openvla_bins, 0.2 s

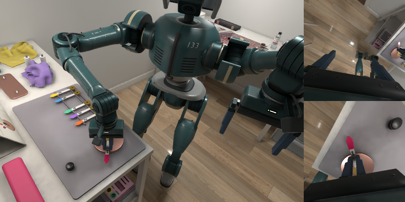R -162 166 741, -11 76 65, -99 -3 -14, 11. L 227 87 470, -12 75 65, -90 -36 26, 110. Base. Camera 664, 12 -75 -65

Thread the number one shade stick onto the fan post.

128 131 131 128 128 128 0 128 128 128 128 128 128 255 128 128 128
